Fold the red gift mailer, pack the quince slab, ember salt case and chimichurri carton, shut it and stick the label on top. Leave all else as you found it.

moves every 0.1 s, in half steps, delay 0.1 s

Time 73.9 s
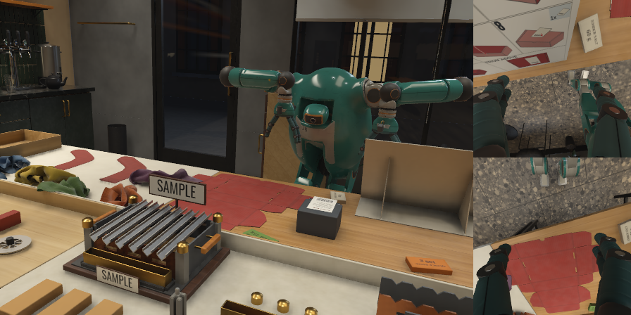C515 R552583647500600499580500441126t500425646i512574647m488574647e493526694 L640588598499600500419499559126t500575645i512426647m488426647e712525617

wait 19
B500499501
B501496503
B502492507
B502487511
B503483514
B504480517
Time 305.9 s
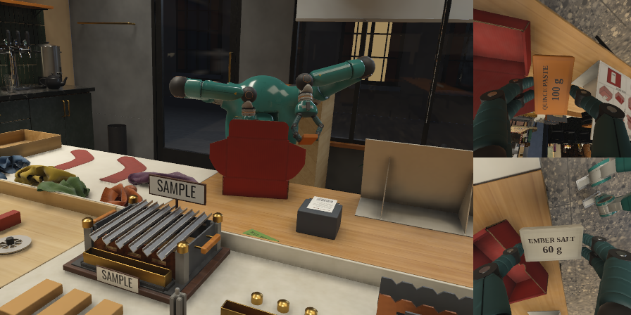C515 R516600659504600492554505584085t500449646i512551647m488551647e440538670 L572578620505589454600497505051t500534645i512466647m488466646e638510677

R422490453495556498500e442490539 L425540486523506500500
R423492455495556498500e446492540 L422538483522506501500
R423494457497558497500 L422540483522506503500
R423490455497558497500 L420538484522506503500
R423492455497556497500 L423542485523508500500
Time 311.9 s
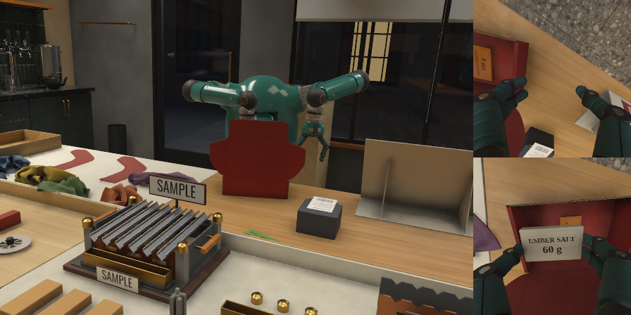C515 R516601615500600498600500490085t500449646i512551647m488551647e455541664 L579596612500600500599500511076t500547645i512453646m488454646e629524664

R547510483 L556492495500490500500
R515504495
hold
L498498501499500498500
R500498500 L500500500
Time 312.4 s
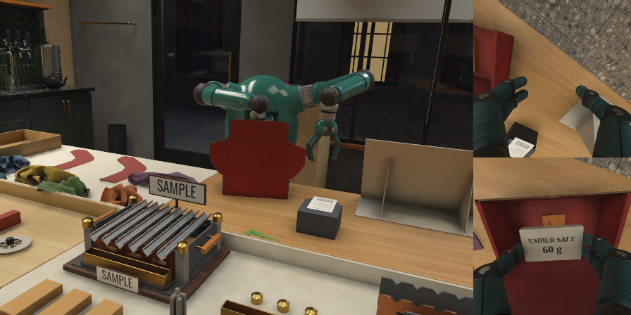C515 R524603612500600500600500491085t500449646i512551647m488551647e468544662 L589594611500600500599500517076t500547645i512453646m488454646e636523668

hold
hold
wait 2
R500498500 L501500502
hold
hold
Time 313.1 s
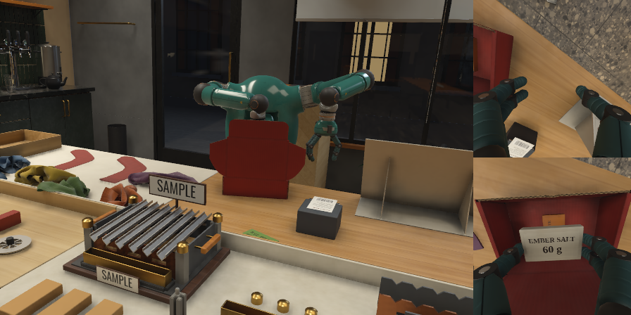C515 R525603612500600500600500491085t500449646i512551647m488551647e467543662 L589595611500600500599500517076t500547645i512453646m488454646e636523668

hold
R500536489
R504572482
R504580486e520540497
R502564493e514528497
R501546497500500500500
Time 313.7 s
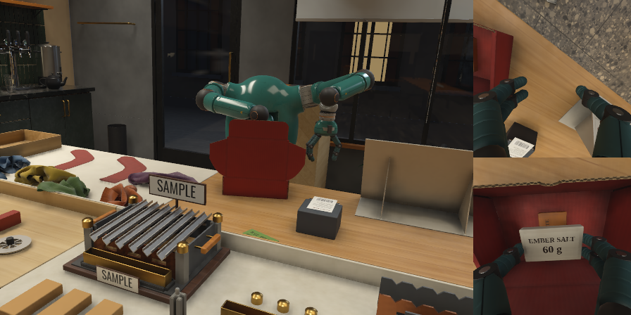C515 R525615610500600500600500491085t500449646i512551647m488551647e470550661 L589595611500600500599500517076t500547645i512453646m488454646e636523668

R500532500
R500514500
hold
hold
Rt500511500i500492500m500491500 L513482500491500499500t500506500i500495500m500495500
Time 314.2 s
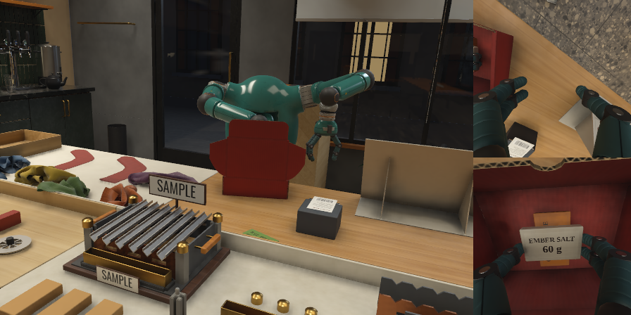C515 R525622609500600500600500491085t500449646i512551647m488551647e472553661 L589594612500600500599500517076t500547645i512453646m488454646e636523668

Rt500504500i500497500m500497500 L528464501484500497500t500514500i500487500m500486500
Rt500499500i500501500m500501500 L532456501482500496500t500521500i500482501m500482501
R501496502t500498500i500502500m500502500 L532458501482500496500t500520501i500479501m500478501
R501466504t500497500i500503500m500503500 L532458500480500498500t500514500m500485500
R500430506t500496500i500504500m500504500 L532458500480500498500i500491499m500491499
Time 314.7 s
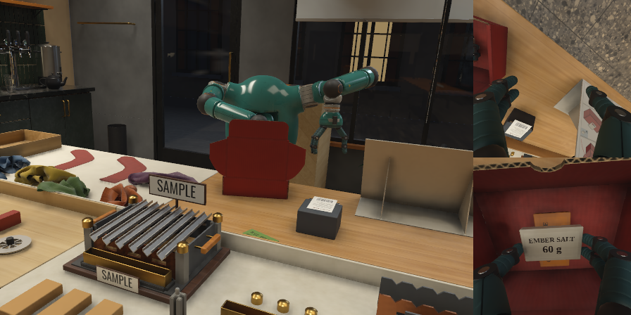C515 R525622610500600500600500491089t500447645i512553647m488553647e471553661 L595586611503599487598500517115t500567646i512435647m488435647e643519675

R500414506t500489500i500510500m500510500 L532456501482500496500t500505499
R495420510 L532456501482500496500t500502500
R465440516i500506500e458460506 L532458500482500496500t500501500
R432464524t500498500 L532458500482500496500e523490536
R413478529 L532458500482500496500
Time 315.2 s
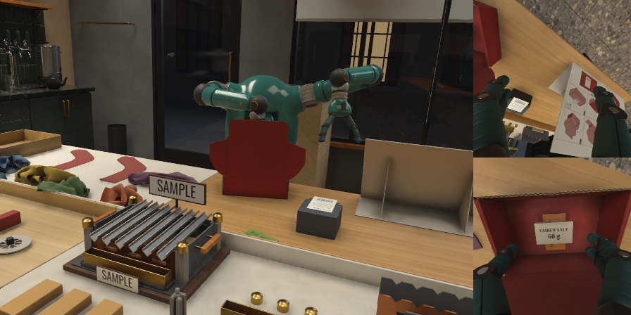C515 R523603612500600500600500491109t500436646i512562647m488562647e465543662 L604574611505595469599500517126t500575646i512426646m488426646e651518685

R406480529 L532456500480500497500
R403486526502506499500 L532460501482500496500
R403488519502512499500 L532458501482500498500
R402488515501516502500e427488538 L532458500482500498500
R399488514501518502500e434482540 L532460500480500497500
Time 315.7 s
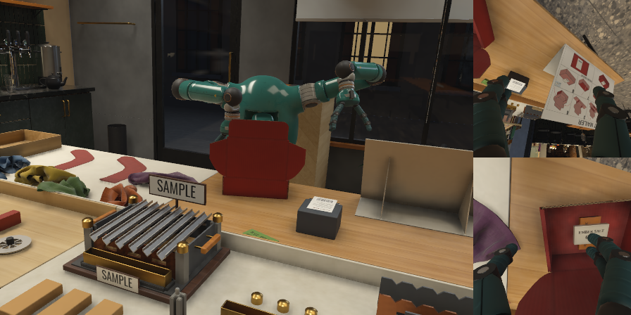C515 R497598619501600500599499487110t500436646i512563647m488563647e441540670 L613562611508588453599500517126t500575646i512426646m488426646e658518694

R400486512500518500500 L532458500480500497500
R400486512502518499500 L532458500482500496500
R400488512503518501500 L532460500482500496500
R407488512501518502500 L532462500482500496500
R441492508 L519476500489500498500
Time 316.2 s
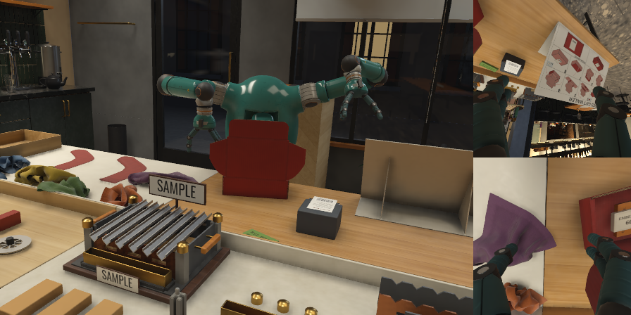C515 R470594622500600500596500470110t500436646i512563647m488563647e424537682 L622551610511578438599500517126t500575646i512426646m488426646e663520703

R482496502500504500500 L506492500
hold
hold
R500500500
hold
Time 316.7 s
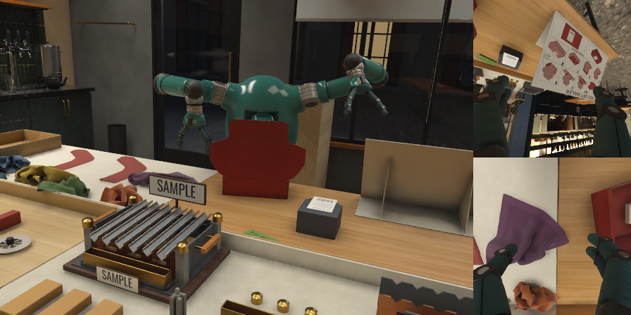C515 R462593623500600500594500465110t500436646i512563647m488563647e420536686 L625548610511574434599500517126t500575646i512426646m488426646e664521705

B500501499
B501504495
B503507489
B505511482
B506514477
B507518471
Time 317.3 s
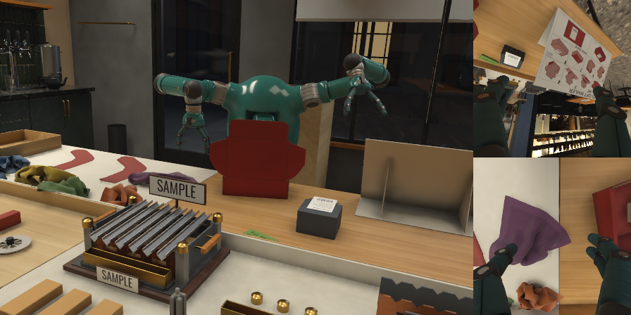C515 R461593624500600500593500463110t500436646i512563647m488563647e420536688 L623548606510574434599500514126t500575646i512426646m488426646e665521700

B508521466
B509524461
B511526457
B512529453
L499500498 B513531449
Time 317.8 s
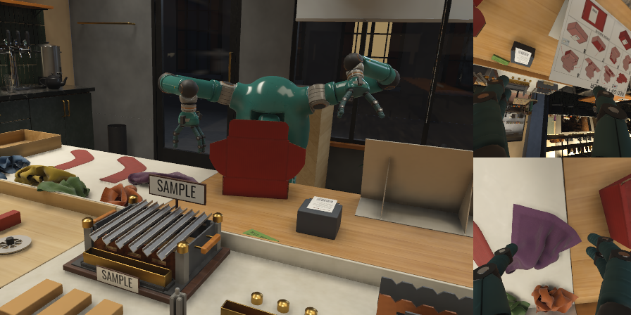C515 R455593630500600500587500451110t500436646i512563647m488563647e423536698 L613548590501574433600500501126t500575646i512426646m488426646e668521677

B514533445
B515535443
B516537441
B516537440
B516537438
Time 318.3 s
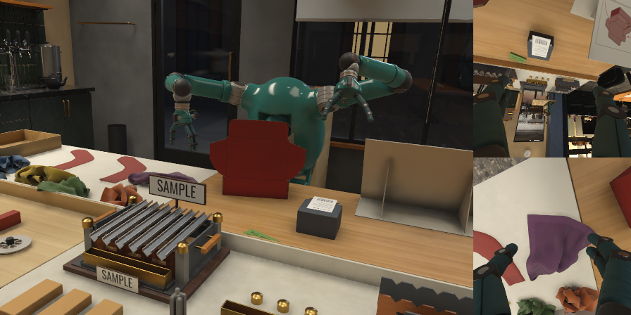C515 R447593639500600500575500434110t500436646i512563647m488563647e431536712 L594547567487574435598500480126t500575646i512426646m488426646e665521641

B516538437
B516538438
B516537439
B516536441
B515535442
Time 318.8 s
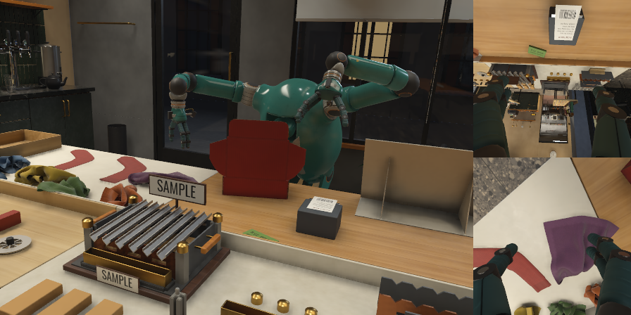C515 R442593651500600500557500418110t500436646i512563647m488563647e442536727 L567548547472574440591500458126t500575646i512426646m488426646e654521602

B515534444
B514532447
B512530451
B511528456
B510525460
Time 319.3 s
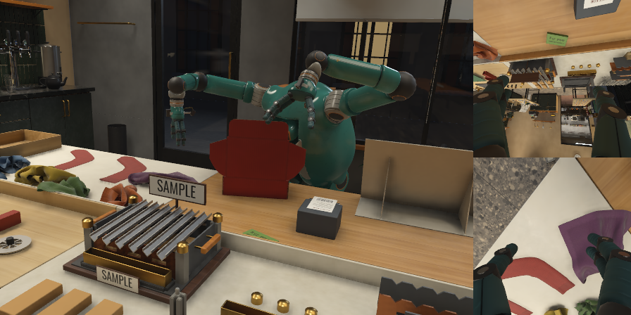C515 R438593663500600500539500408110t500436646i512563647m488563647e455536737 L540548535460575447580500440126t500575646i512426646m488426646e636521572

B509522464
B508519469
B506516474
B505512480
B503508486
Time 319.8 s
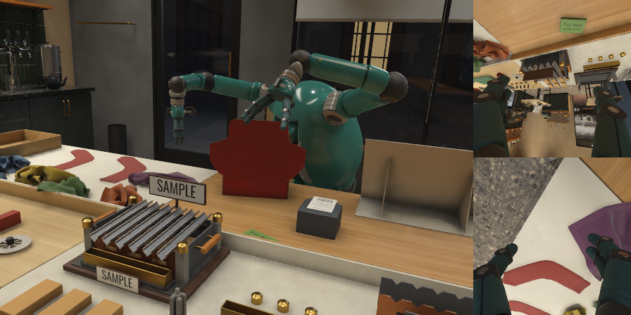C515 R438593670500600500527500404110t500436646i512563647m488563647e464536741 L522548531453575452571500430126t500575646i512426646m488426646e622521554

B502505492
hold
hold
hold
hold
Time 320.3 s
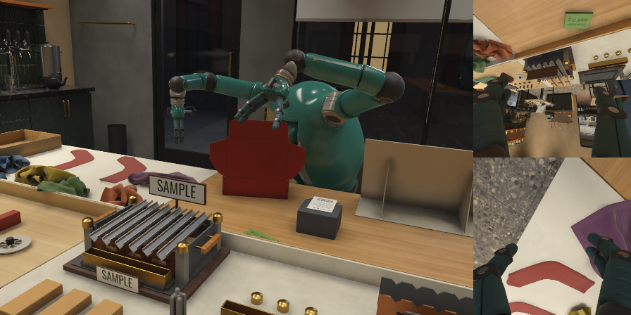C515 R438593672500600500524500403110t500436646i512563647m488563647e466536742 L518548530452574454569500428126t500575646i512426646m488426646e619521551

hold
L502536480509500490500
L504574463519498481500
L504590456524498477500
L504588456524498477500
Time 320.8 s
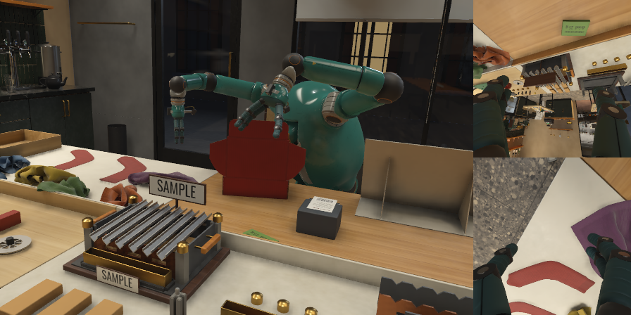C515 R438593672500600500524500403110t500436646i512563647m488563647e466536742 L519555526458581458570500428126t500575646i512426646m488426646e617521550

L504588456524498477500
L504588458522498478500
L504588456522498478500e449508493
L504588456522498478500e440510493
L504588456522498478500e435516495
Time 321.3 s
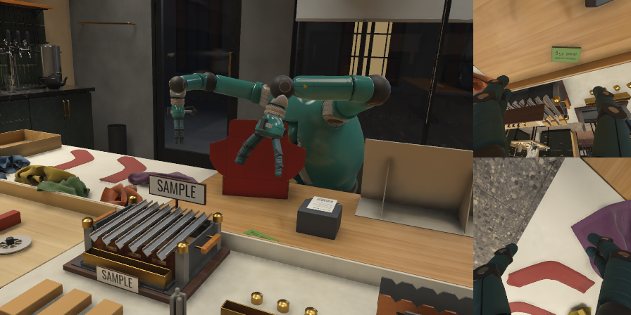C515 R438593672500600500524500403110t500436646i512563647m488563647e466537742 L520580515478595478571500430126t500575646i512426646m488426646e606523548

L506588456522498478500
L506588456522498478500
L503582459521498480500
L501552472512498487500
L500518489
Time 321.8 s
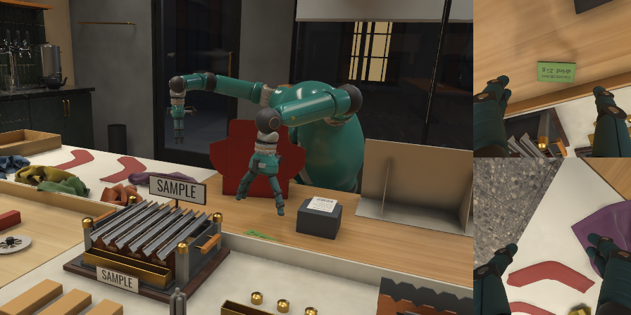C515 R438593672500600500524500403110t500436646i512563647m488563647e466536742 L522604504498600498572500431126t500575646i512426646m488426646e584533547

hold
hold
hold
hold
L502540493
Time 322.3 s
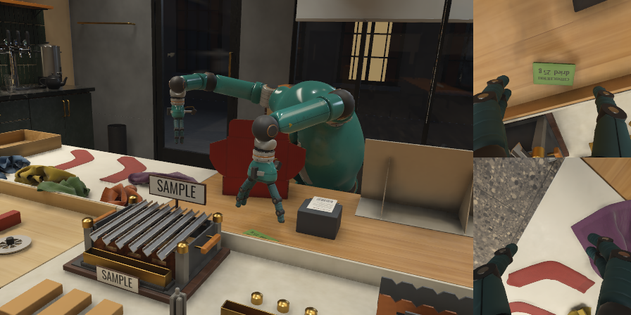C515 R438593672500600500524500403110t500436646i512563647m488563647e466536742 L522606503500600500573500431126t500575646i512426646m488426646e581535547

L502578487
L501588491e481538500
L499576496
L500556500
L500538500
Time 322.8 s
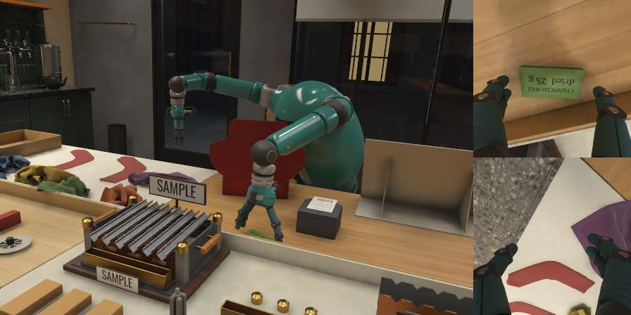C515 R438593672500600500524500403110t500436646i512563647m488563647e466536742 L522625501500600500572500431126t500575646i512426646m488426646e577543547

L500518500
hold
hold
L501506502
L501508504i500501501
hold
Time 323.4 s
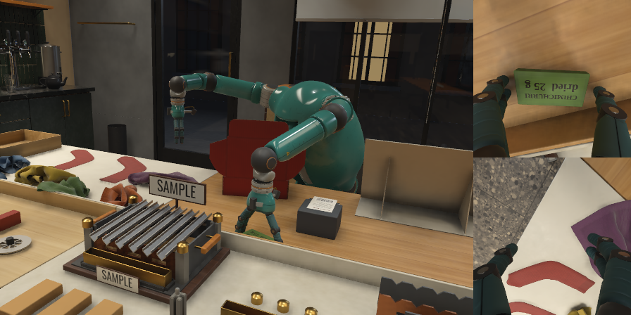C515 R438593672500600500524500403110t500436646i512563647m488563647e466536742 L522628501500600500573500431126t500576645i512426646m488426646e577546547

L501508502t500499500m500500501
hold
hold
L501504502t500494500i500505500m500506500
L501500502
Lt500493501
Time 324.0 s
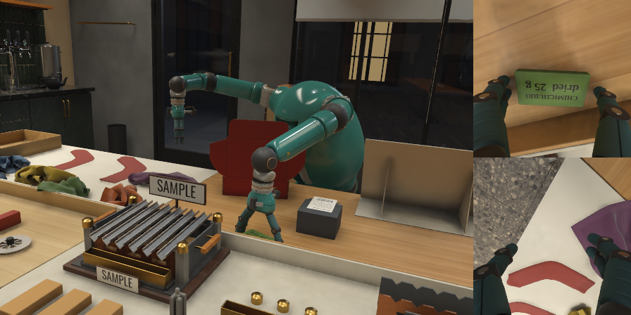C515 R438593672500600500524500403110t500436646i512563647m488563647e466537742 L522628502500600500573500431126t500574645i512428647m488428647e577546547

Lt500494501i500505500m500505500
Li500505500m500505500
Li500505500m500505500
Lt500496500i500505500m500505500
Lt500496500i500505500m500505500
Lt500496500i500506500m500506500
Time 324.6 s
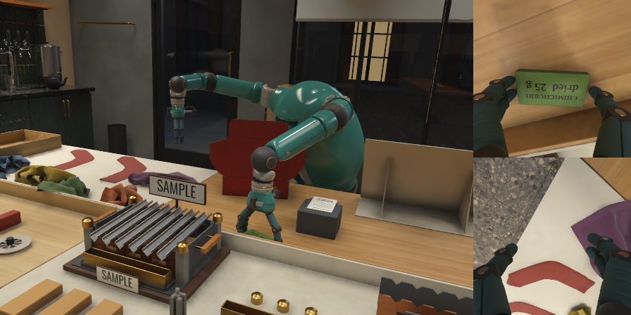C515 R438593672500600500524500403110t500436646i512563647m488563647e466536742 L522628502500600500573500431115t500567645i512435646m488436646e577545547

Lt500496500i500506500m500506500
L502502499t500496500i500506500m500506500
Lt500496500i500506500m500506500
Lt500496501i500507501m500506501
Lt500496501i500507501m500507501
L500500500t500500501i500502501m500502501
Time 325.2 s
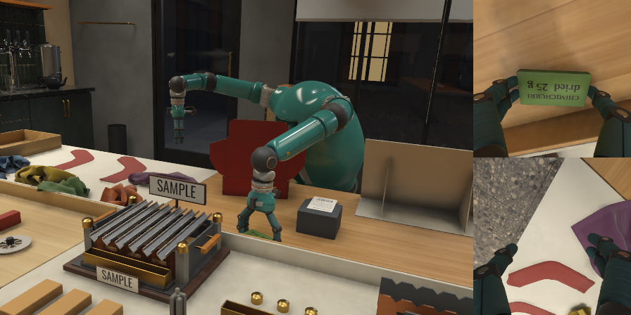C515 R438593672500600500524500403110t500436646i512563647m488563647e466536742 L522628502500600500573500431103t500563645i512442646m488442646e577545547

L502484499t500494501i500505501m500505501
L502464499t500488502i500509501m500509501
L500440500t500483502i500512501m500512501
L500426500
L500418500t500484501i500513500m500513500e508458504
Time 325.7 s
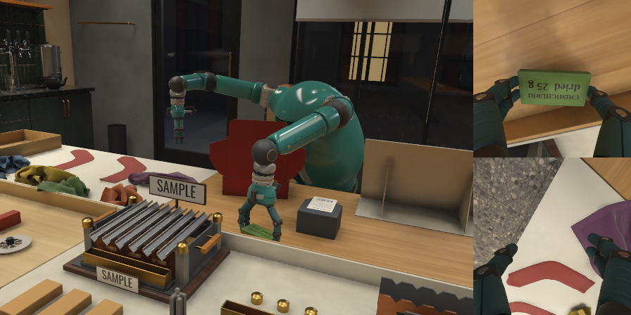C515 R438593672500600500524500403110t500436646i512563647m488563647e466536742 L522621501500600500573500431100t500561646i512444647m488444647e579542547

L500422500t500485501
L500452500
L500484500
hold
L500500500
